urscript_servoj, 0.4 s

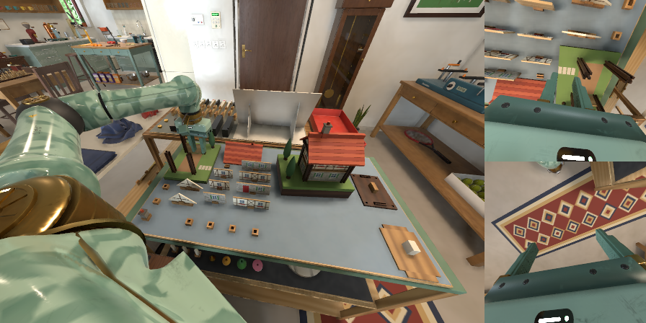R joints 50 133 -51 131 -91 84 -128, 230 -489 244, 1 -1 -100, 95 33 0, 110. L joints 104 85 -96 103 125 -108 78, 410 488 168, 0 1 -100, -42 91 1, 29. Torso joints 318. Base. Head 39 42. Camera 138 53 540, 58 47 -67, 63 -77 0
servoj([0.8754, 2.3209, -0.8842, 2.2874, -1.5815, 1.4640, -2.2342]) # right
rq_move(0) # right
servoj([1.8113, 1.4784, -1.6840, 1.8022, 2.1755, -1.8919, 1.3613]) # left
rq_move(188) # left
set_torso([0.318])
set_base([0.000, 0.000, 0.0000])
set_head([0.6862, 0.7321])

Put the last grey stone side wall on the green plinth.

servoj([1.7366, 1.4982, -1.6661, 1.9965, 2.1126, -1.8215, 0.9546]) # left
rq_move(187) # left
